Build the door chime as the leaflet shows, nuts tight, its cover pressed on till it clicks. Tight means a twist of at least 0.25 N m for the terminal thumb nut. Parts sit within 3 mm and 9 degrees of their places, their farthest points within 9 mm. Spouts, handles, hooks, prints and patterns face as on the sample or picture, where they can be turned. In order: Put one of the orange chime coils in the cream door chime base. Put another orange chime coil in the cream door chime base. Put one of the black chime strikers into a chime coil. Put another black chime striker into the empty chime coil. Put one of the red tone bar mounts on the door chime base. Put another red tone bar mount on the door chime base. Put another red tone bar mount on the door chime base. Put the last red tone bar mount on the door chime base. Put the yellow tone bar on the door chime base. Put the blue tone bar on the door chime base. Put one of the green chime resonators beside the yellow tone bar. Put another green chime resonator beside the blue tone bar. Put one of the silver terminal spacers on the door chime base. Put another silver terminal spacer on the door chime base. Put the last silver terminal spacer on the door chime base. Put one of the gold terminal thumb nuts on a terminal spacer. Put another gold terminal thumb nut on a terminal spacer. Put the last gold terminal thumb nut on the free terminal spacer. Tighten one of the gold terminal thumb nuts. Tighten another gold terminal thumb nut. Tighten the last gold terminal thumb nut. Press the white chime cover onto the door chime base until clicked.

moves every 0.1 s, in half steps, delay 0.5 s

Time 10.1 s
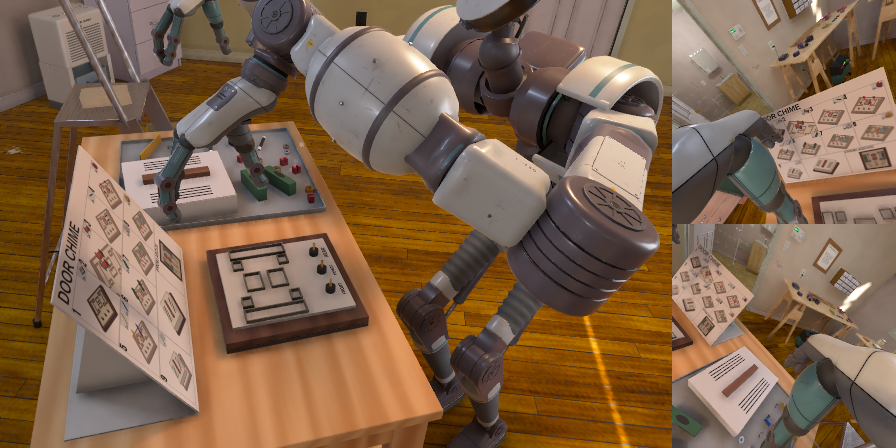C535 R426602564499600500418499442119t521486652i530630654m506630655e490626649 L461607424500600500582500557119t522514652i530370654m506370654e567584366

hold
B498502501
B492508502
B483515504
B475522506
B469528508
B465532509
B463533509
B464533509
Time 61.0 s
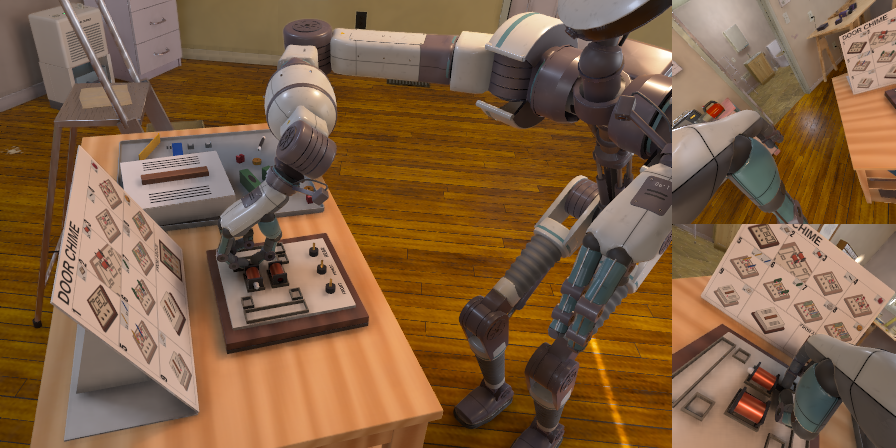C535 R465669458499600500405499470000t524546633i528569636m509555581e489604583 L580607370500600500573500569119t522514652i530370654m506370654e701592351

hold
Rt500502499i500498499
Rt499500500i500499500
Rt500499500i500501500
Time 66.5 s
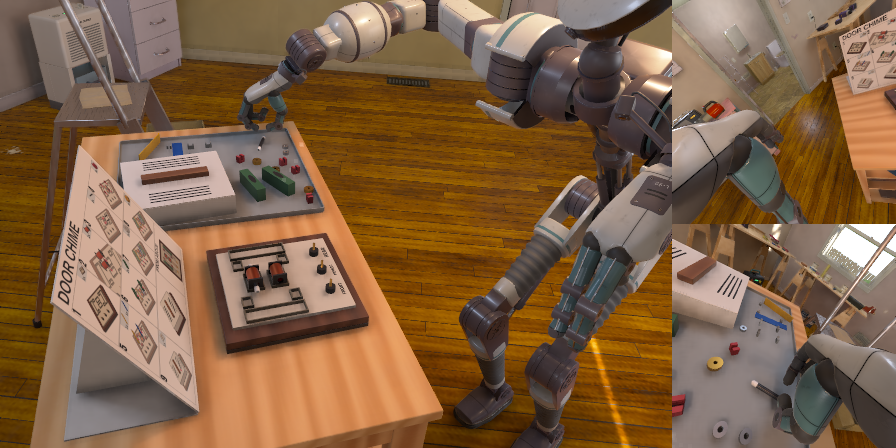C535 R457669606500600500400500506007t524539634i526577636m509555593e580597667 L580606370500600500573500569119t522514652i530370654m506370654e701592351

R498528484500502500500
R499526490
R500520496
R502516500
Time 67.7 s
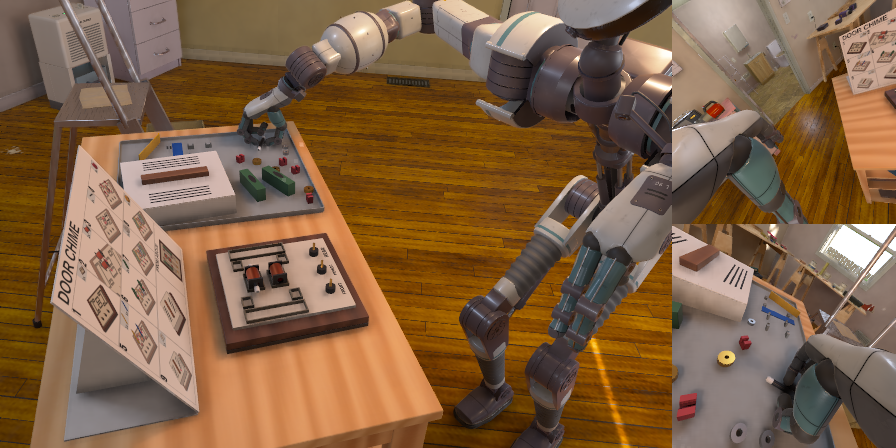C535 R457678602499600500400499508007t524539634i527577636m509555593e576598666 L580606370500600500573500569119t522514652i530370654m506370654e701592351

Rt500504500i501495500
Rt500503500i500495500
Rt500503500i500495500
Rt499503500i500495500
Rt500501499i500498499
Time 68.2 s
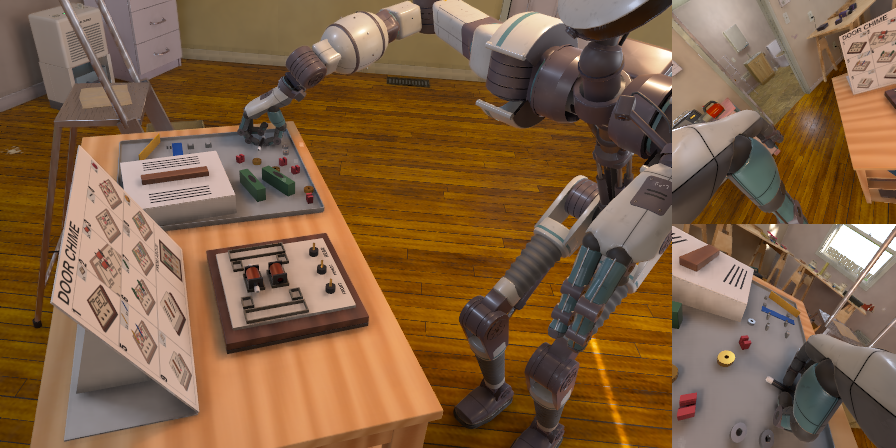C535 R457678602499600500400499508001t525543634i527574636m509555593e576598666 L580607370500600500573500569119t522514652i530370654m506370654e701592351

Rt501502497i501497497m500500498
Rt501505497i501494497m500499496
R500498500t500506497i501494497
R500488500t500507498m500500496
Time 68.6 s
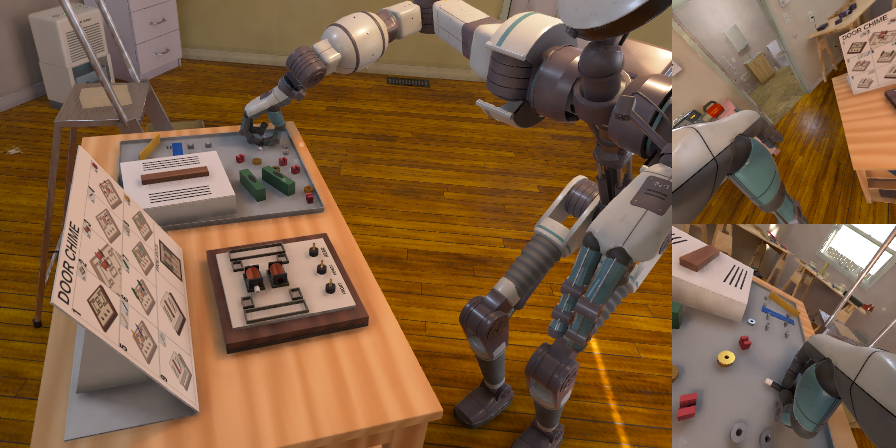C535 R457678602499600500400499508000t524546634i527569636m509555593e576598666 L580607370500600500573500569119t522514652i530370654m506370654e701592351

R500476498t501507497i502493496m500500496
R501466490t501507497m500500496
R503462476500498500500t501508497i501492496m500500496
R506466450500496500500e484506496
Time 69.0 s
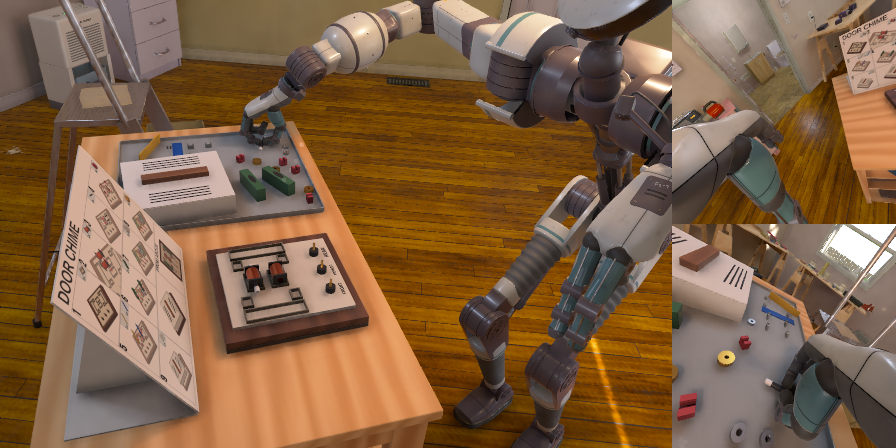C535 R457678602499600500400499508000t524545633i527569636m509554590e576598666 L580607370500600500573500569119t522514652i530370654m506370654e701592351

R510470423500494502500t501508496i501491495m500501497e471508492
R512476403500494502500e453506486
R513478393498492502500t502509496i502490494m500501497e446506483
R516484389498492502500e436504478
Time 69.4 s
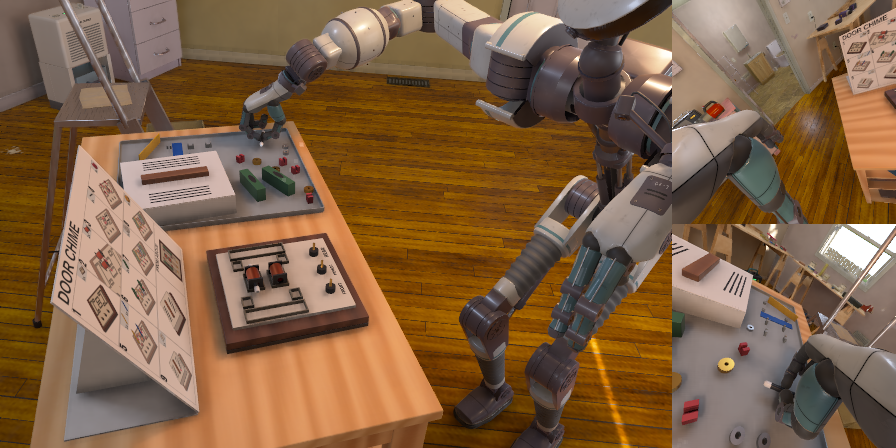C535 R457673601499600500400499508000t524546633i528569636m509554585e576597666 L580607370500600500573500569119t522514652i530370654m506370654e701592351

R516486389498492502500e431506473
R516492387498492500500
R514492387498492500500m500500499
R514490387500492502500
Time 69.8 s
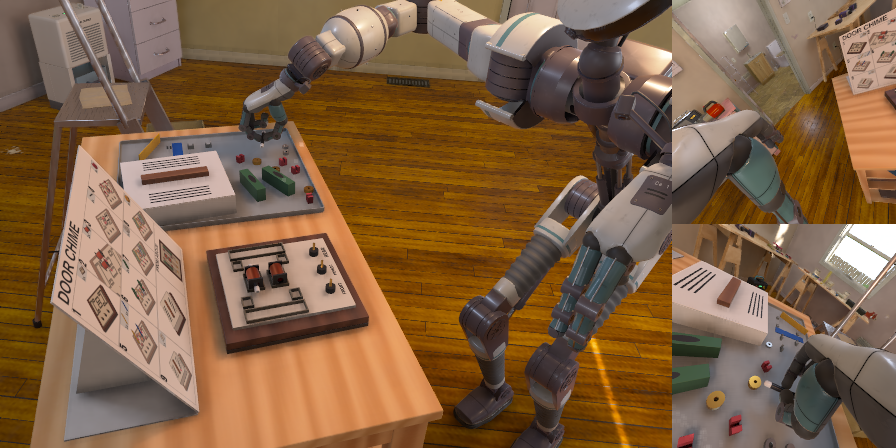C535 R459667584498600500400498504000t524546633i527569636m509555582e571598665 L580607370500600500573500569119t522514652i530370654m506370654e701592351

R514492389500492502500
R516494387498490502500
R514496387498490502500
R514496389498492502500
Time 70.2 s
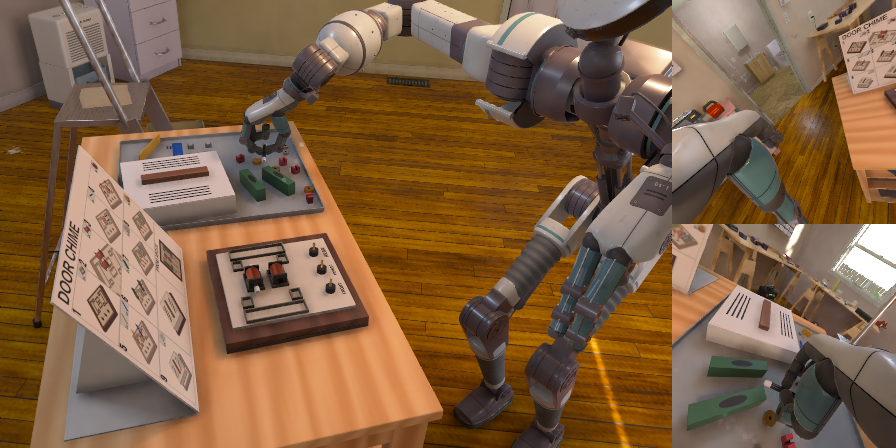C535 R462664560497600498400497498000t524546633i527569636m509555580e556599660 L580607370500600500573500569119t522514652i530370654m506370654e701592351

R514496389498492502500
R516496387498492502500
R516496387498492502500e417504419
R516498389498492502500e422498414
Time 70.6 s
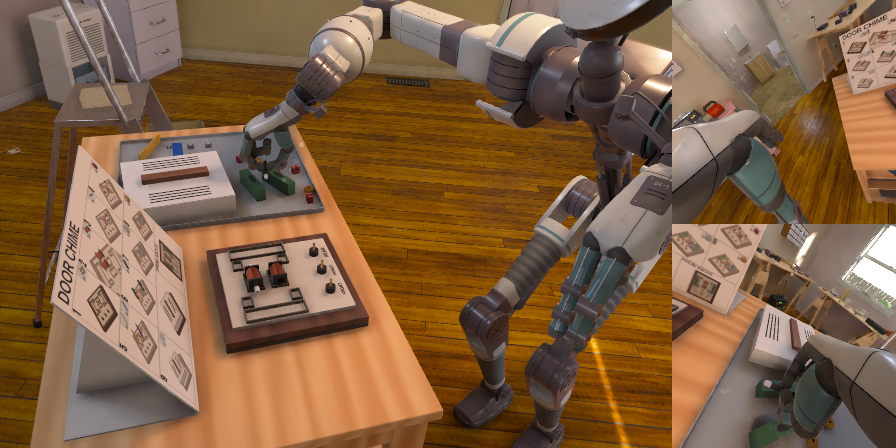C535 R466662536495600497400495492000t524546633i527569636m509555579e538599650 L580606370500600500573500569119t522514652i530370654m506370654e701592351

R514498389498492502500
R514500387498492502500
R514500389498492502500
R513500397498492502500e446498403
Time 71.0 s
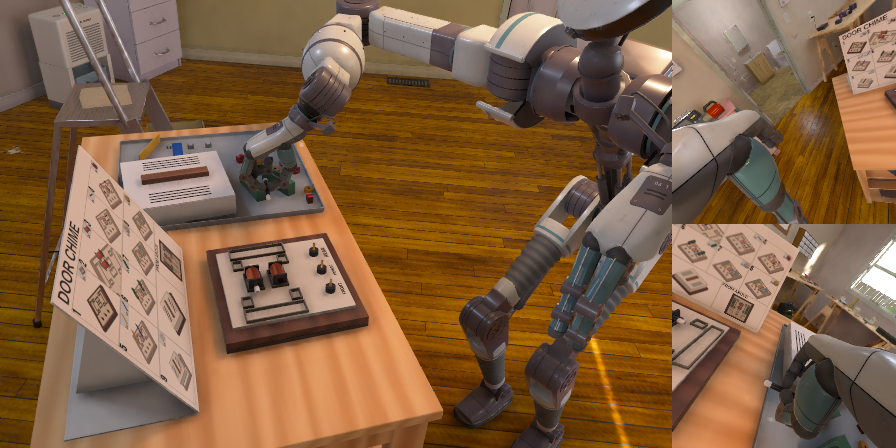C535 R469661512494600496401494486000t524546633i527569636m509555579e520600635 L580606370500600500573500569119t522514652i530370654m506370654e701592351

R513502407498492502500
R511502425498494502500
R509504445498496502500
R504510468
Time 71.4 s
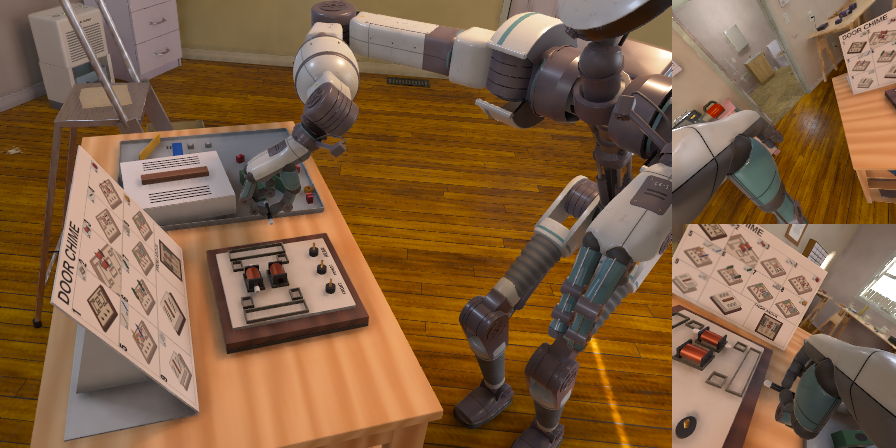C535 R472661488493600494402492481000t524546634i527569636m509555579e504600616 L580607370500600500573500569119t522514652i530370654m506370654e701592351

R501518488
R500514498
hold
hold
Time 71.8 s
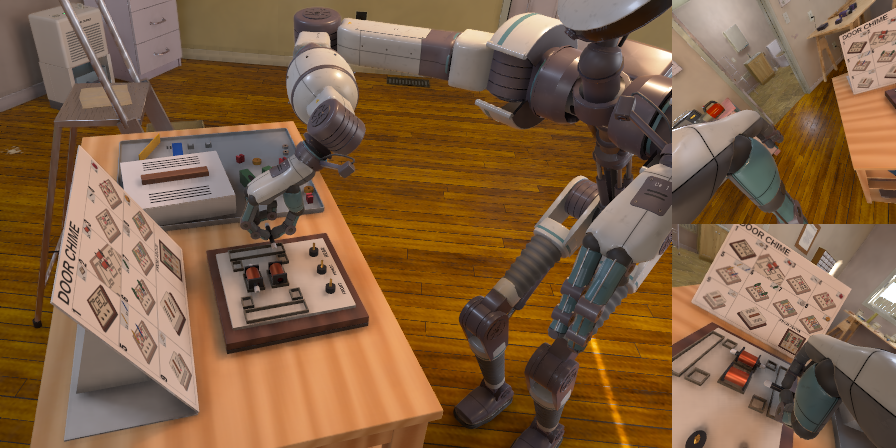C535 R474662470493599493403491476000t524546634i527569636m509555579e494601597 L580607370500600500573500569119t522514652i530370654m506370654e701592351

R500510502498500500500
R498518502496502498500
R498518500
R500512498
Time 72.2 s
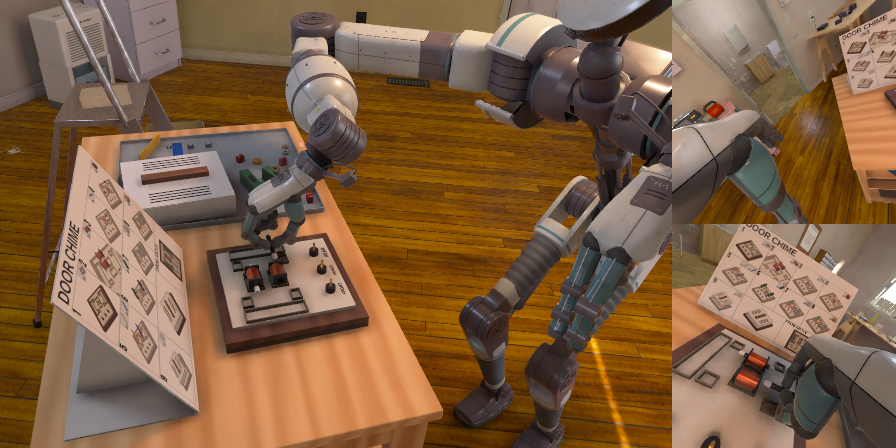C535 R475664467492599492403491476000t524546634i527569636m509555579e492602593 L580606370500600500573500569119t522514652i530370654m506370654e701592351

R502508496
R503504494
R503502492
R503502490
R503502490
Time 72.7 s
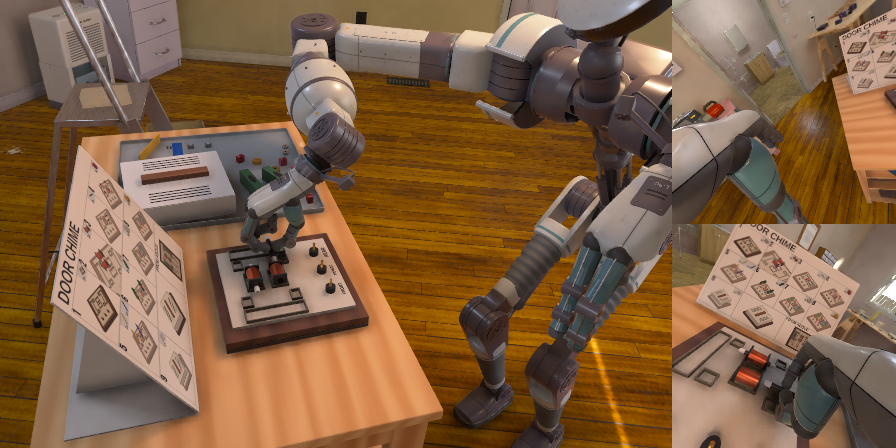C535 R474667467493599491403491477000t524546634i527569636m509555579e493604594 L580607370500600500573500569119t522514652i530370654m506370654e701592351

R503500490e496492485
Re497490490
hold
hold
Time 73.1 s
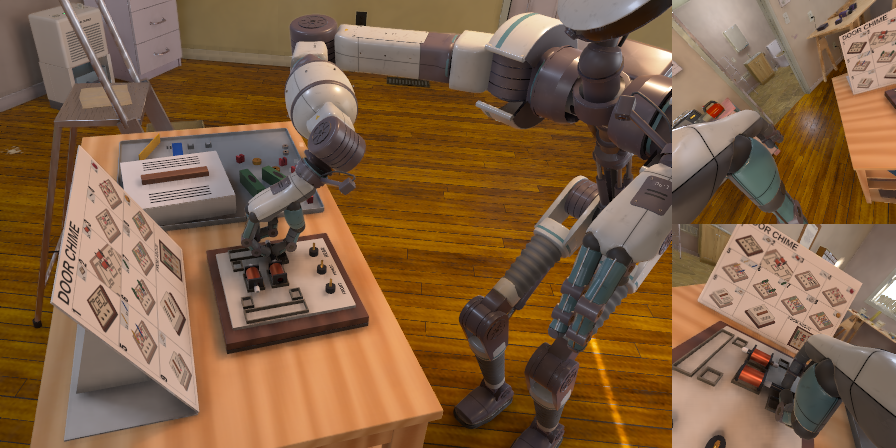C535 R475668466493599490403491477000t524546634i527569636m509555579e492604593 L580607370500600500573500569119t522514652i530370654m506370654e701592351

hold
R503500492
R504500486
R504500482
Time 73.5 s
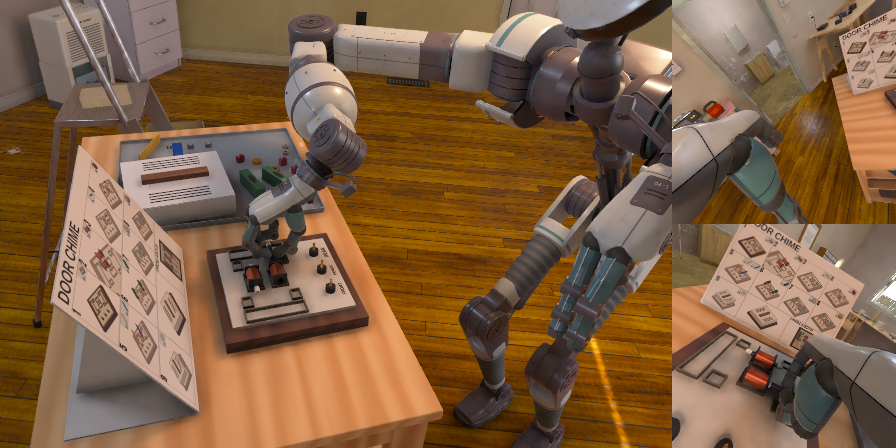C535 R475668464493599491403491477000t524546634i527569636m509555579e491603590 L580606370500600500573500569119t522514652i530370654m506370654e701592351

R504500484
R506500485
R506502487500502500500
R503502490i502489493
hold
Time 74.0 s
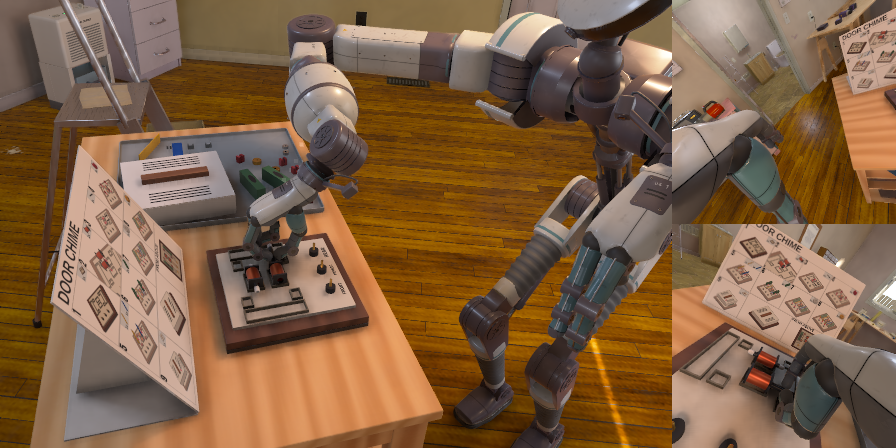C535 R476668463493599490403491477000t524546634i527569636m509555579e491603589 L580606370500600500573500569119t522514652i530370654m506370654e701592351

hold
hold
Rt501504498i501494497
Rt499500500i500499500
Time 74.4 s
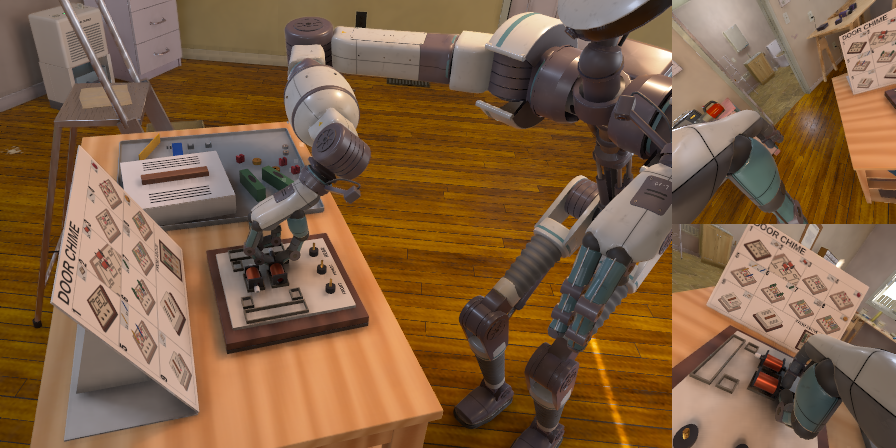C535 R477669459493599490403491477000t524546634i527569636m509555579e490604585 L580607370500600500573500569119t522514652i530370654m506370654e701592351

Rt500499500i500501500
Rt500499500
Rt500499500i500501500
Rt500498500i500502500
Rt500495500i499506500m500500501
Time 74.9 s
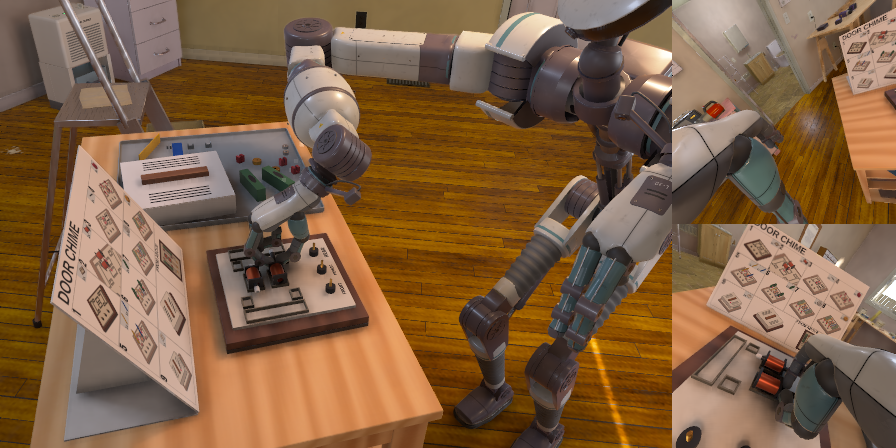C535 R477669459493599490403491478000t524546634i527569636m509555579e489604585 L580606370500600500573500569119t522514652i530370654m506370654e701592351

Rt500495500i499507499m500499506
Ri499505499m500500507
Rm500500507
Rm500500507
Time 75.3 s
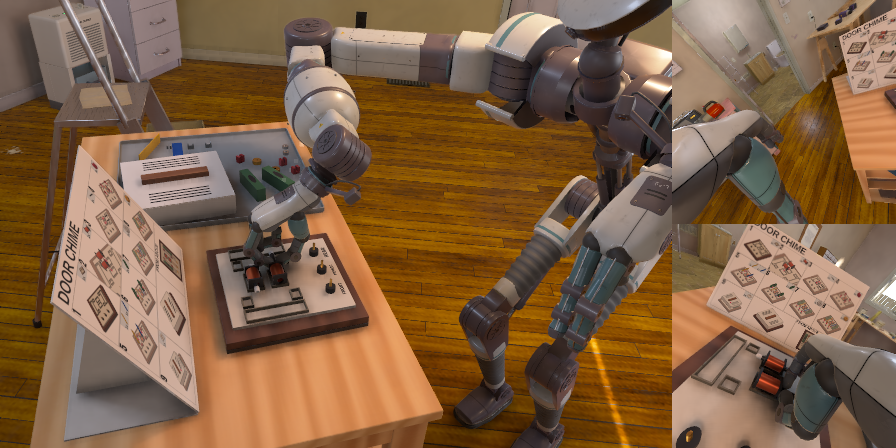C535 R477669459493599490403491478000t524545634i527570637m509555579e489604585 L580607370500600500573500569119t522514652i530370654m506370654e701592351

Rm500499506
Ri500499500m500500505
hold
Rm500500501
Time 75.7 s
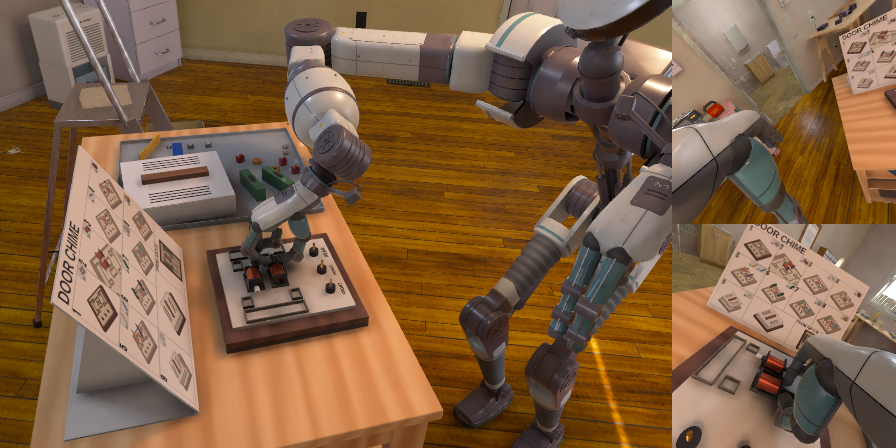C535 R477669459493599490403491478005t524540634i526576636m509555584e489604585 L580607370500600500573500569119t522514652i530370654m506370654e701592351

hold
hold
R497500512504496502500
R491502523506494503500
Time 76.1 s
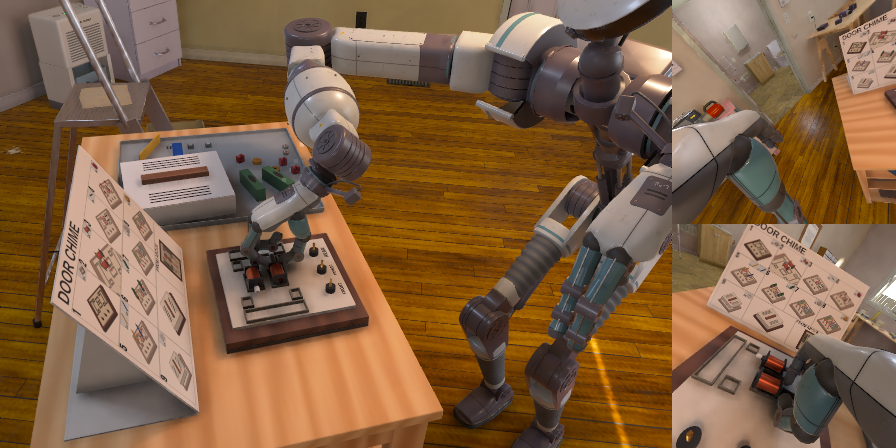C535 R477669459493599490403491478005t524540634i526577636m509554592e489604585 L580607370500600500573500569119t522514652i530370654m506370654e701592351

R488502531508492503500
R488502531508492503500
R491502525506494503500
R494502519504496500500
R497500510
hold
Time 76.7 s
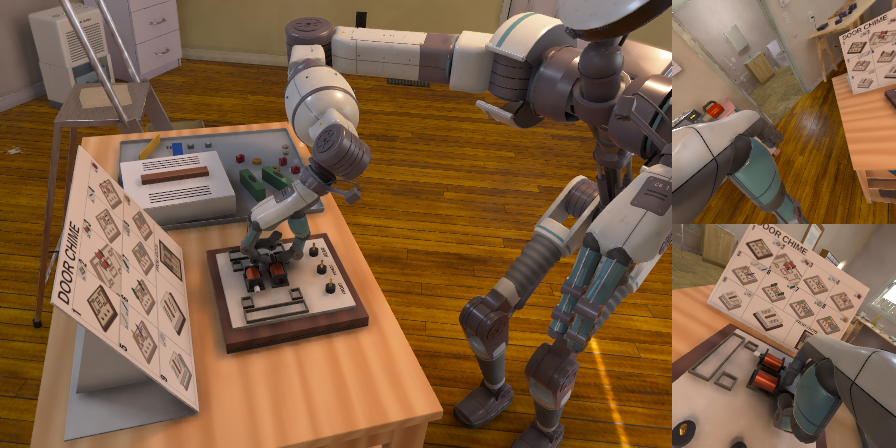C535 R476669461492599493404491475005t524540634i526576636m509554593e490604587 L580607370500600500573500569119t522514652i530370654m506370654e701592351

hold
Rt500503500i500496500
Rt500505500i500495500
Ri501495500
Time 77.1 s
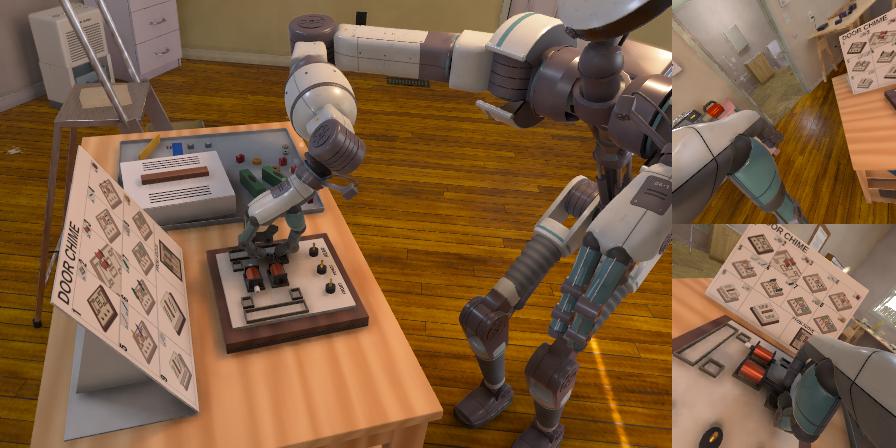C535 R474669467491600497405490470005t524540633i526576636m509554593e492604592 L580607370500600500573500569119t522514652i530370654m506370654e701592351

Rt500504500i501494500
Rt500504500i501495500
Ri500495500
Rt500500499i500499499
R500502500t501502497i501497497m500500498
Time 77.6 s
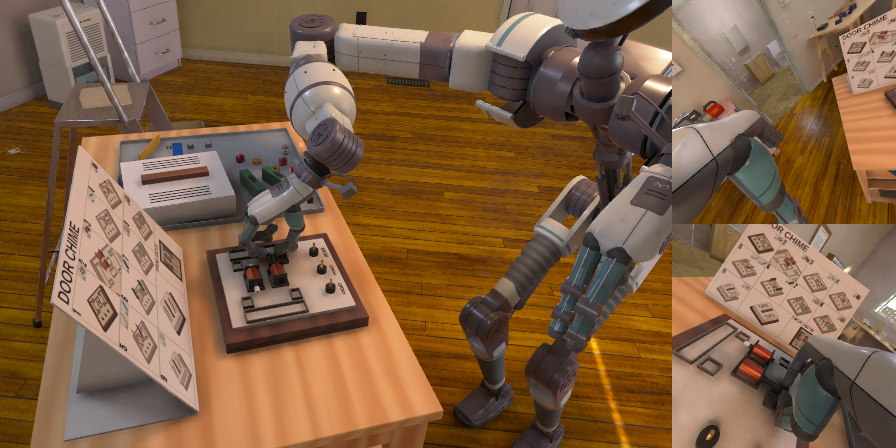C535 R474669467491600497405491470003t524541634i527574636m509554593e492603592 L580607370500600500573500569119t522514652i530370654m506370654e701592351

Rt501503497i501496497m500499496
Rt501504498
Rm500500496
Rm500500496
